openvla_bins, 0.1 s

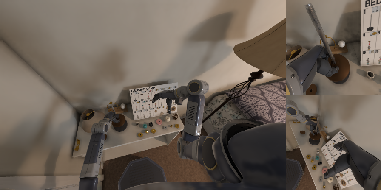R 113 70 583, -14 74 65, -75 -51 42, 96, tips 15 -12 123, 21 106 124, 4 106 125, -13 107 122, -28 104 102. L -202 188 755, 35 43 83, 47 68 -56, 14, tips 15 -26 124, 15 -67 126, 6 -44 63, -10 -43 56, -22 -42 51. Base. Camera 831, 0 -64 -77

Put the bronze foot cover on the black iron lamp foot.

128 128 128 128 128 128 255 128 128 128 128 128 128 128 128 128 128 128 128 128 128 128 128 138 139 128 128 128 0 128 128 128 128 128 128 128 128 128 128 128 128 128 128 128 128 128 128
